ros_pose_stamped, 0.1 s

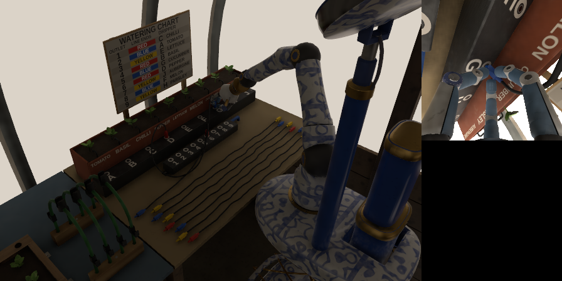R 683 -204 92, 67 2 -74, 74 -1 67, 13, tips 0 -14 146, 14 6 146, -13 6 146. Base. Camera -322 887 1037, 55 -57 -62, -73 -68 -1
pose: {position: {x: 0.6833, y: -0.2044, z: 0.0916}, orientation: {x: 0.660, y: 0.659, z: 0.260, w: 0.248}}
gripper: {position: 0.0126}
thumb: {thumb_x: 0.0000, thumb_y: -0.0138, thumb_z: 0.1459}
index: {index_x: 0.0137, index_y: 0.0061, index_z: 0.1459}
middle: {middle_x: -0.0126, middle_y: 0.0063, middle_z: 0.1457}
base: {forward: 0.0000, left: 0.0000, turn_left: 0.000}

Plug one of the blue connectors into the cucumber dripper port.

pose: {position: {x: 0.6863, y: -0.2048, z: 0.1044}, orientation: {x: 0.673, y: 0.676, z: 0.214, w: 0.213}}
gripper: {position: 0.0215}
thumb: {thumb_x: 0.0000, thumb_y: -0.0179, thumb_z: 0.1470}
index: {index_x: 0.0165, index_y: 0.0109, index_z: 0.1471}
middle: {middle_x: -0.0164, middle_y: 0.0093, middle_z: 0.1469}
base: {forward: 0.0001, left: 0.0001, turn_left: 0.000}
